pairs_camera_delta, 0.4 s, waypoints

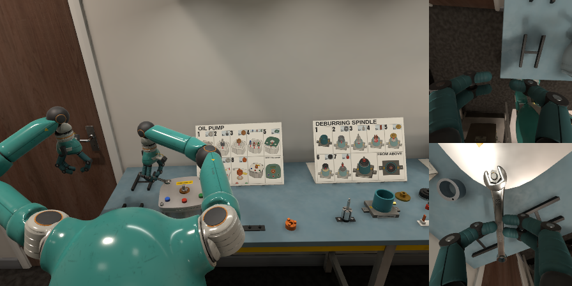R -259 155 1238, 5 88 47, -48 43 -76, 7, tips 0 -14 130, 12 11 131, -12 10 131. L -533 114 1103, 7 88 47, 100 -5 -7, 26, tips 0 22 129, 12 -21 130, -12 -21 131. Base. Camera 828, -6 -89 -46

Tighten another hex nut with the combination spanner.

R: position x=+9 y=-7 z=+12 rotation rx=+1.3 ry=+12.8 rz=+6.9 grip=-7 thumb thumb_x=+0 thumb_y=+9 thumb_z=-5 index index_x=+0 index_y=-7 index_z=-3 middle middle_x=+0 middle_y=-7 middle_z=-4 | L: position x=+0 y=+0 z=+0 thumb thumb_x=+0 thumb_y=+0 thumb_z=+0 index index_x=+0 index_y=+1 index_z=+0 middle middle_x=+0 middle_y=+0 middle_z=+0
